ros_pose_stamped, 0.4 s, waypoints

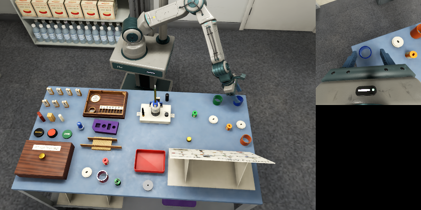R 246 651 87, 5 60 -80, 100 -8 0, 70. Base. Camera 1119 402 1234, -52 -12 -84, -23 97 0
pose: {position: {x: 0.2460, y: 0.6511, z: 0.0875}, orientation: {x: -0.697, y: -0.642, z: -0.235, w: 0.217}}
gripper: {position: 0.0704}
base: {forward: 0.0000, left: 0.0000, turn_left: 0.000}

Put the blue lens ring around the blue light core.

pose: {position: {x: 0.2344, y: 0.6697, z: 0.0724}, orientation: {x: -0.696, y: -0.642, z: -0.236, w: 0.219}}
base: {forward: 0.0001, left: 0.0000, turn_left: 0.000}
